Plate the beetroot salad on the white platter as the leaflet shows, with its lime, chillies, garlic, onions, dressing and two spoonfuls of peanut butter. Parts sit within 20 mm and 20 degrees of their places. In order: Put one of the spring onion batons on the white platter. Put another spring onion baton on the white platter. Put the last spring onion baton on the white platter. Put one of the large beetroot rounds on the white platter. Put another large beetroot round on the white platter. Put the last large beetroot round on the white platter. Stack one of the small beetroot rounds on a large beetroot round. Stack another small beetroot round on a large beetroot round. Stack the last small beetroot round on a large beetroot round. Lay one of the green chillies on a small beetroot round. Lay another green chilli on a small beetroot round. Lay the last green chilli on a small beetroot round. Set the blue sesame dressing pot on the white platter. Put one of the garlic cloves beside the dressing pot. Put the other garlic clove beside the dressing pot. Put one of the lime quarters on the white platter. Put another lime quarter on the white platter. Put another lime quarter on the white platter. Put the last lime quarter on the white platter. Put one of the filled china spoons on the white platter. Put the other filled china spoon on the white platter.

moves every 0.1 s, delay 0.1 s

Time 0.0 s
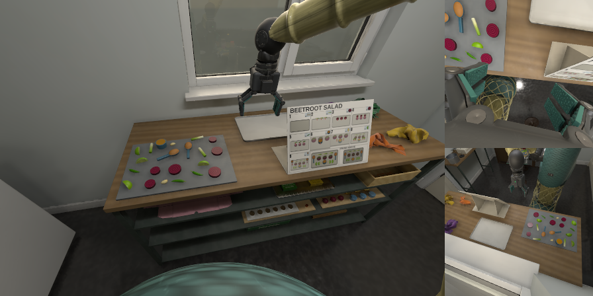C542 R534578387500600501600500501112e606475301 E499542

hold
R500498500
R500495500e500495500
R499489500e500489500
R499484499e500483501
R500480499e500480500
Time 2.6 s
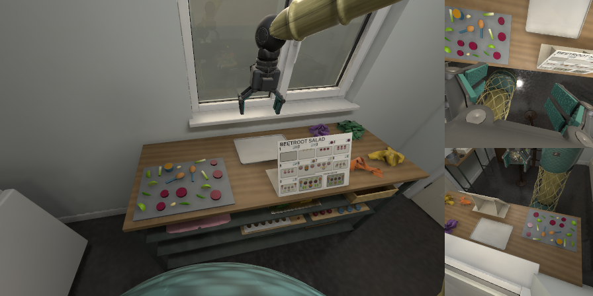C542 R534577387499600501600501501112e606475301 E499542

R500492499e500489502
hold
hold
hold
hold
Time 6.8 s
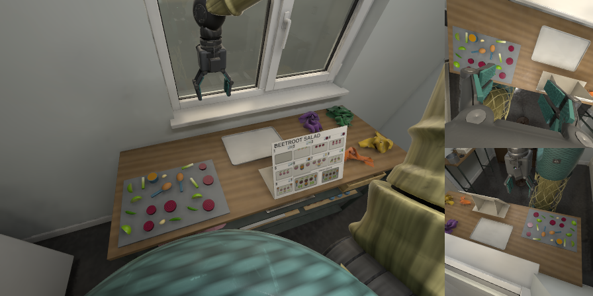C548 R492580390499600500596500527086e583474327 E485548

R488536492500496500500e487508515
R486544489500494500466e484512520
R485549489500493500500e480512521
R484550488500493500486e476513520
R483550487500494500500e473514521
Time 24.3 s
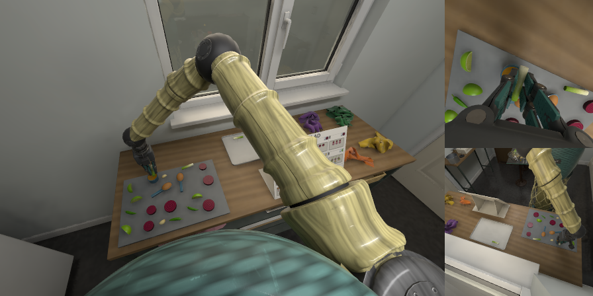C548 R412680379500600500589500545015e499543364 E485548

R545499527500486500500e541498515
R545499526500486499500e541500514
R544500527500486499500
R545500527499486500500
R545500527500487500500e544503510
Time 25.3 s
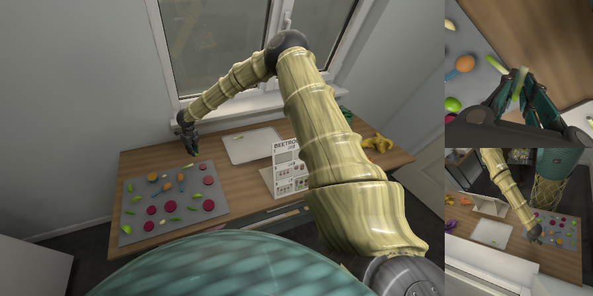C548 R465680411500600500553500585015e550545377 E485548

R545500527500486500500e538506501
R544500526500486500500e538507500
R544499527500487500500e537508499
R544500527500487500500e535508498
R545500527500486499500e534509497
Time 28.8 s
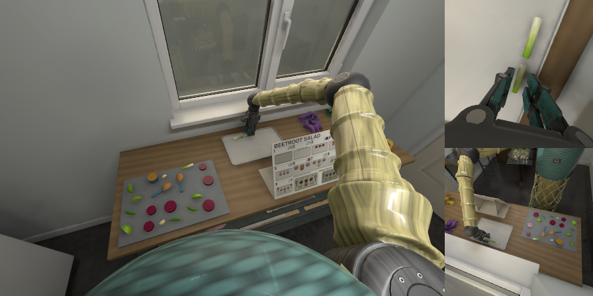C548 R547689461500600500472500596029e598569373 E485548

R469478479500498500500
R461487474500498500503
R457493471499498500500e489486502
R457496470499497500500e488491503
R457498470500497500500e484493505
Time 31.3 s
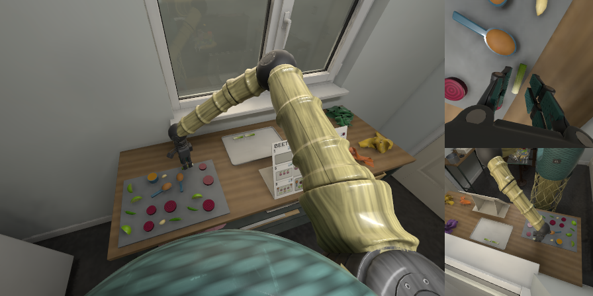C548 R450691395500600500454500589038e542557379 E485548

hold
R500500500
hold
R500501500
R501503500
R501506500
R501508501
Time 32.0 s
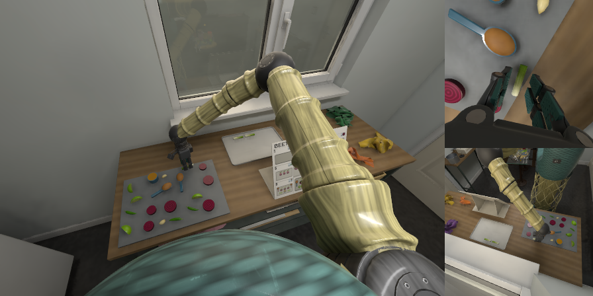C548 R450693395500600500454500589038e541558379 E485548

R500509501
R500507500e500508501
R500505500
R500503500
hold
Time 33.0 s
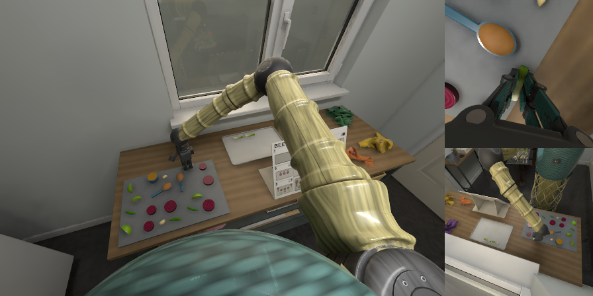C548 R451697395500600500454499589015e541561379 E485548

R500499500
R500497500
R500492500
R500487500
R499483500
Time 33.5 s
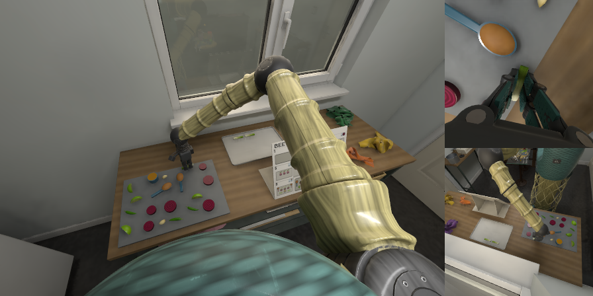C548 R451696395500600500454500589015e541560379 E485548

R499482499
R500486499e505492499
R500490500e505497500
hold
R500498500
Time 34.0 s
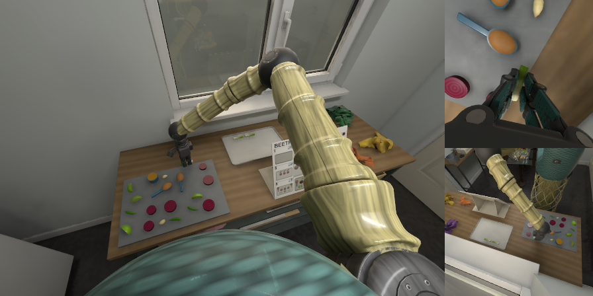C548 R451688395500600500454499589015e543555379 E485548

hold
hold
R503494501500501500500
R508489503500503500500
R518486508500509500500
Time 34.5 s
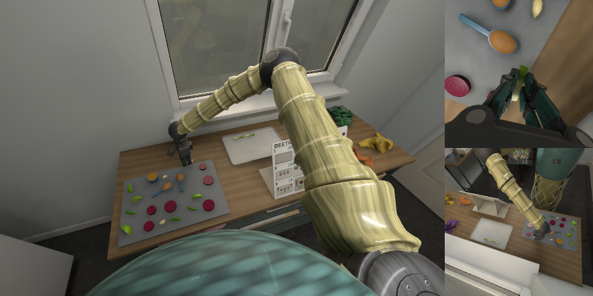C548 R451687395500600500454500589015e544554379 E485548

R528487511499516500500
R535490515499524500500e529488498
R540493517500530499500e530491498
R542496518500533499500e530490497
R541497518500533499500e528490496
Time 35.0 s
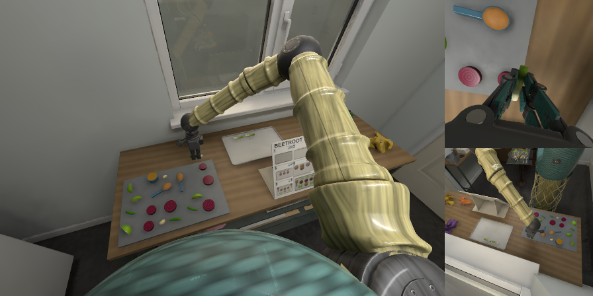C548 R469680403500600500495500600015e560546377 E485548

R541499517500533500500e527492496
R542499518500533500500e526491495
R542499519500532499500e525493495
R541500519500532499500e523495495
R540500520500533499500e522495495
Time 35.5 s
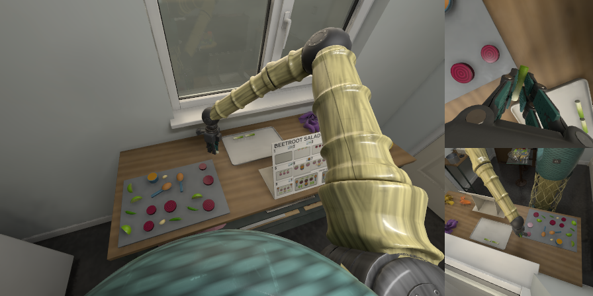C548 R490680412500600500549500587015e572543375 E485548

R540500521500533499500e521496495
R539500522500533500500e520497495
R539500522500533500500e519498495
R539499524501533499500e516498495
R539499525501533499500e515500496
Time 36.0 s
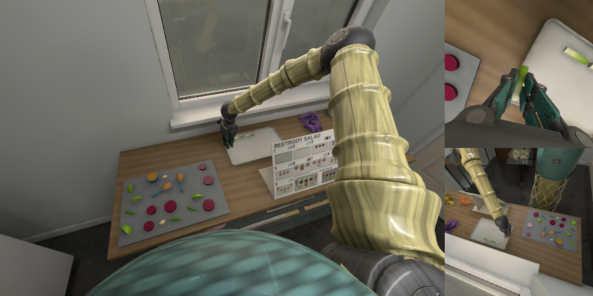C548 R512680424499600499591501541015e584541373 E485548

R537499525500533499500e512501497
R536499526500533499500e511501497
R536500527500533499500
R536500528501532500500
R536500528501533500500
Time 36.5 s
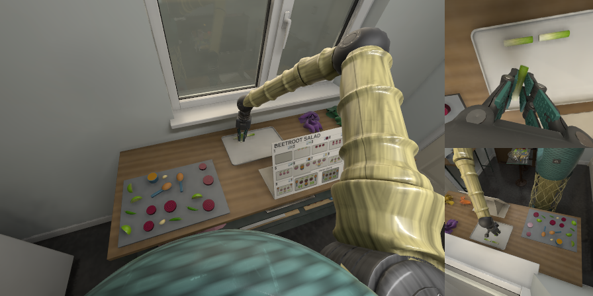C548 R533680438500600499598500479015e591542371 E485548

R535500528500533499500e505507500
R534500529500532499500e504510501
R534501530501533499500e502511502
R534503529501533499500
R534506528501531500500
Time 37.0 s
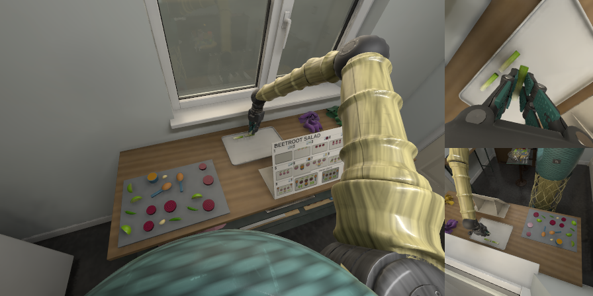C548 R554680456500600499562499421015e593548372 E485548

R532511528501527500500
R529517524501521499500
R517522515501511499500
R505525506e497523504
R500522500
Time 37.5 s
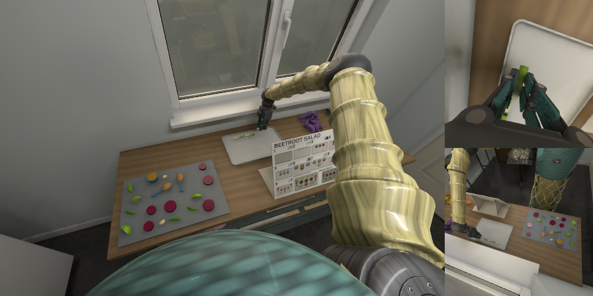C548 R568688468500600499528499404015e591558374 E485548

R500518499
R499513499500500500500
R499510499
R499506500
R499503499500500500511
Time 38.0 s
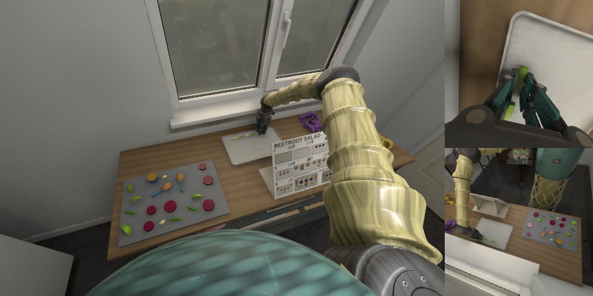C548 R568698468500600500528499404015e590566375 E485548

hold
hold
hold
hold
hold
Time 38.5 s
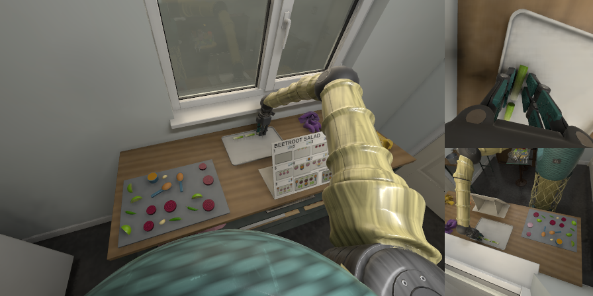C548 R568698468500600500528500404025e590566376 E485548

R499495500
R499488500
R500478500
R500470497500500500513
R500467484500498500500e516467490
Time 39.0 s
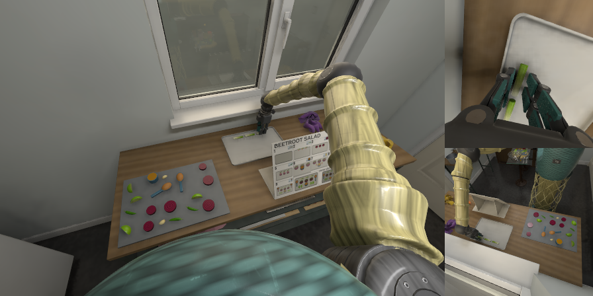C548 R568693468500600500528500404026e590562375 E485548

R500469469500496500522e523459485
R500479456500494500500e524459483
R499488448499491500510e523464482
R499495444499490500500e522469482
R498497444499490500510e519472483
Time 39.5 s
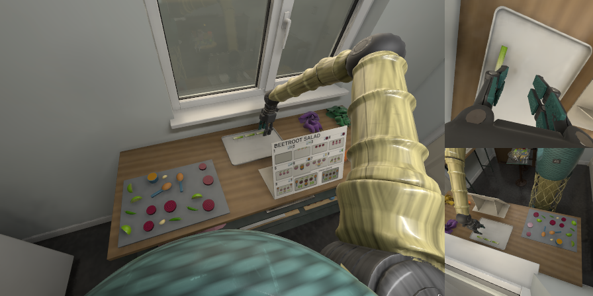C548 R568680448500600501539501408057e604538365 E485548

R495499445499489500500e513474485
R492500445499489500509e507476487
R486499447499490500500e500479491
R481499447499489500500e493478494
R476500450499489500500e485479497
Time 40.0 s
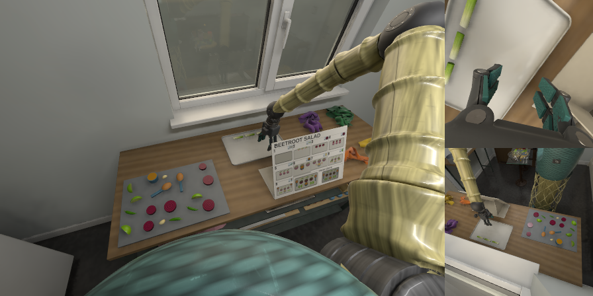C548 R565680421500600501554501416073e607527359 E485548

R472500452499490500500e478481500
R467500455499490499500e472483503
R464499458499489499500e465483505
R462499461499490500500e460485506
R460499463499490500500e456486506
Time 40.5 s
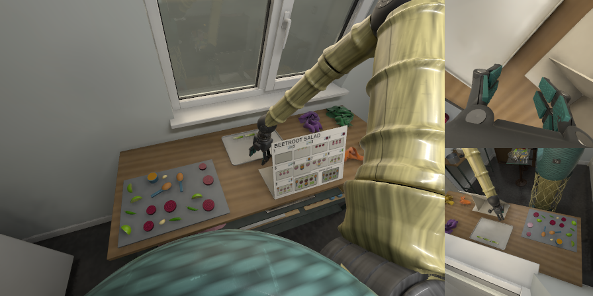C548 R547680394500600501572500430073e587514360 E485548

R460500463499490500500e451488505
R460500463499490500500e447489503
R459499464499489500500e443489501
R459499464500489500500e438489498
R459500463500490500500e434491495
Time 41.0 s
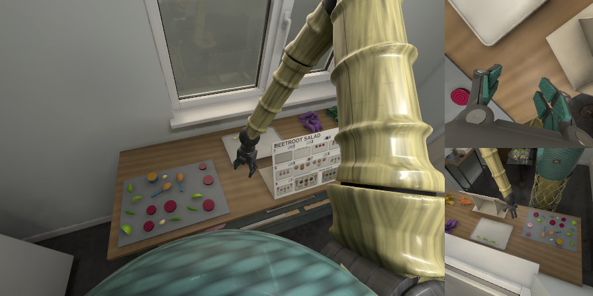C548 R525680373501600500584500446073e554507361 E485548

R459500464499490500500e434492491
R460500464499489500500e453498493
R460501463500489501500e477505499
R461502464500490501500e483508502
R461504465499490501500
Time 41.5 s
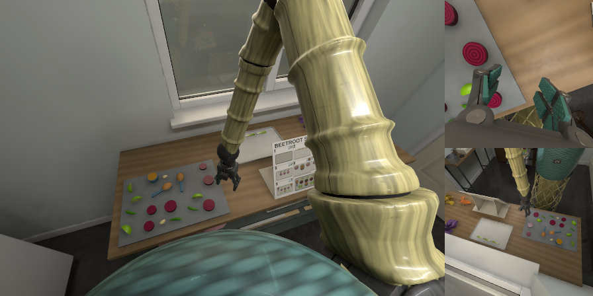C548 R505680356501600500593500462073e534505359 E485548

R462507467499491500500
R466509471500493500500
R475514478500496501500
R485518486500498501500
R494518494
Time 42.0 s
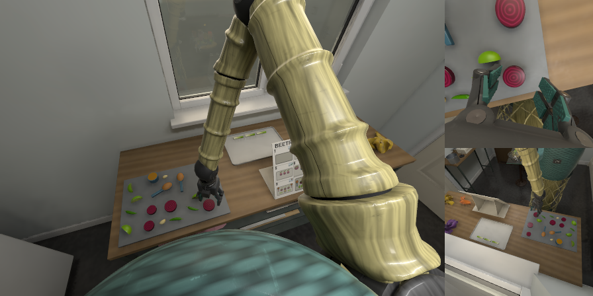C548 R486684339500600500597500476073e521514361 E485548

R497514498
R499507500
hold
hold
hold
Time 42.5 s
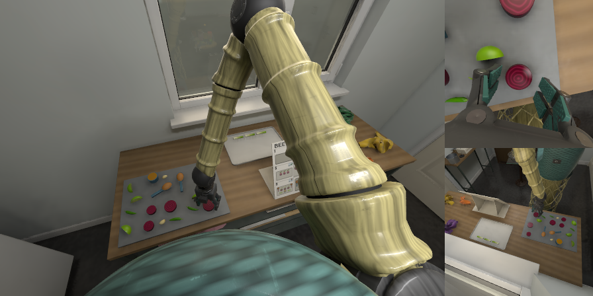C548 R484691337500600500597500476073e520521364 E485548

hold
R500504501e496503500
R500509501e496509503
R500512500e499514506
R500513500e501515507
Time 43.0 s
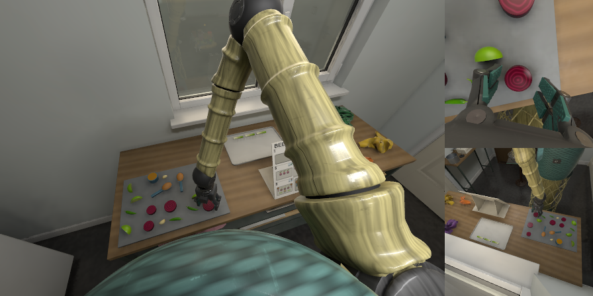C548 R484692338500600500597500476073e519523365 E485548

R500511500e501513506
R499507500e501509504
R499504499e501505502
Re501502501
hold
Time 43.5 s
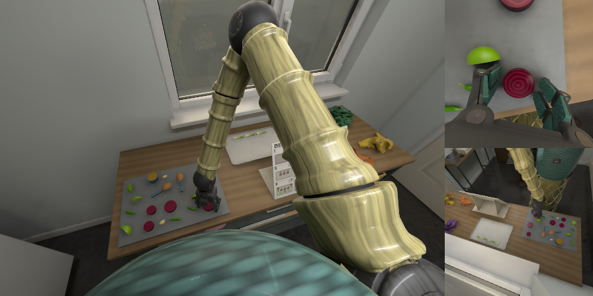C548 R484698337500600500597500476073e520529367 E485548

R500499500500500500480
R500500500
hold
hold
hold
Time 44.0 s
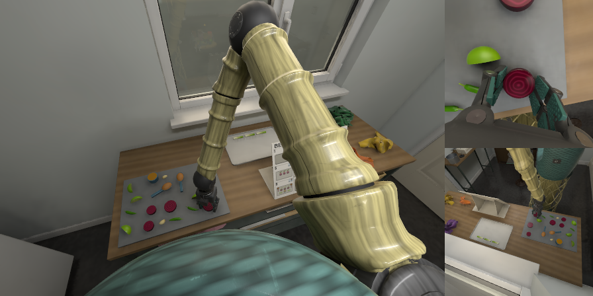C548 R484698337500600500597500476056e520529367 E485548

R500499500
R500496500
R500491500
R500486500
R500483499
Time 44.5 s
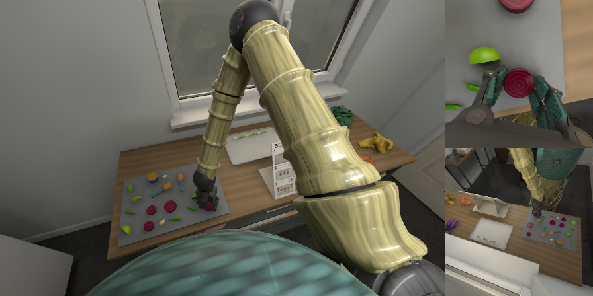C548 R484696337500600500597500476055e520527366 E485548

R500482499
R500486500
R500490501
R500495500
hold
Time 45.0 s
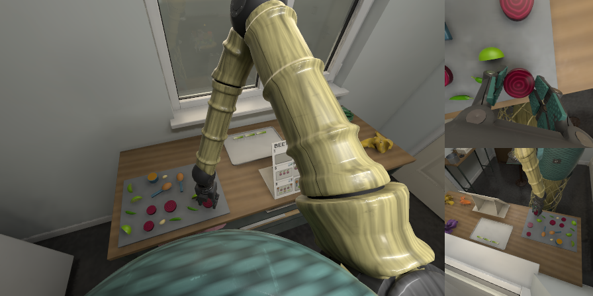C548 R484688338500600500597500476055e520518362 E485548

hold
R502494503
R505488507e498483490
R511486516
R517487527
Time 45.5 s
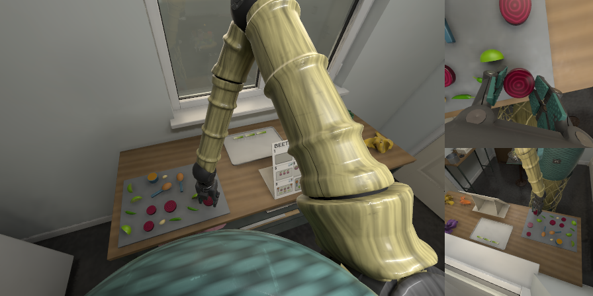C548 R486684340500600500597500477055e520511359 E485548

R523490537
R527493544e527490501
R529496546e549501512
R530498546e562509517
R530500545e564513515
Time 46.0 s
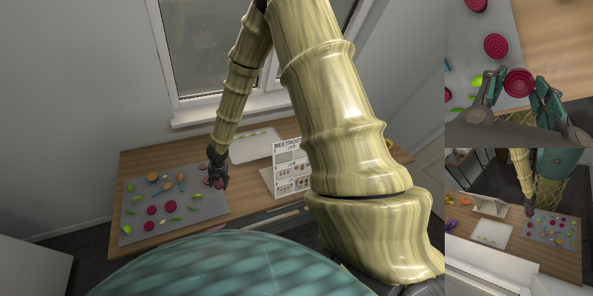C548 R498680360500600500597500476055e533507360 E485548

R529500546
R528500546
R528499546e554517506
R528500545
R529500545
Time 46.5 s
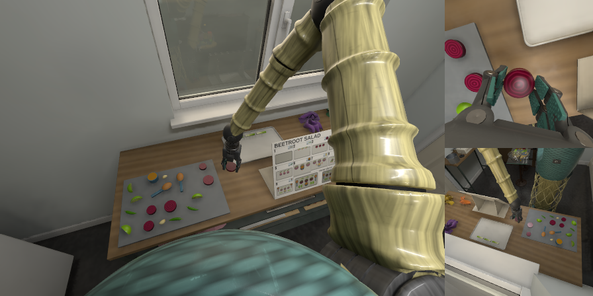C548 R514680385500600500597500476055e567515366 E485548

R528500546
R527500546e538520501
R528500546
R529500546
R528500546
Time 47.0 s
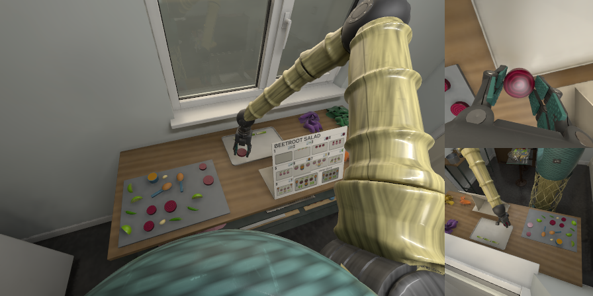C548 R530680411500600500597500476055e588527367 E485548

R527501545e521523501
R527502545
R529505545
R526511543
R522518537
